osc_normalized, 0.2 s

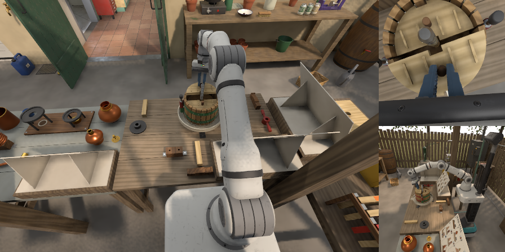R 712 19 240, -30 8 -95, 26 97 0, 14. Base. Head -5 53. Camera -2 144 819, 60 -5 -80, -8 -100 0

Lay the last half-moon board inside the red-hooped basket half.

[-0.055, 0.004, -0.030, 0.013, -0.015, -0.001, 1.00, 0.000, 0.000, 0.000, 0.000, 0.000]
